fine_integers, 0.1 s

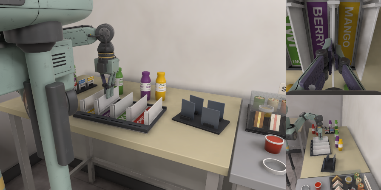R 549 37 927, 0 0 -100, -5 100 0, 3. Base. Camera -177 -479 1241, 84 41 -34, 44 -90 1
54863,3699,92667,739,-31388,-46,271,0,0,0

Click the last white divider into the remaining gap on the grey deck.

54962,3707,92667,733,-31127,-23,0,0,4,0
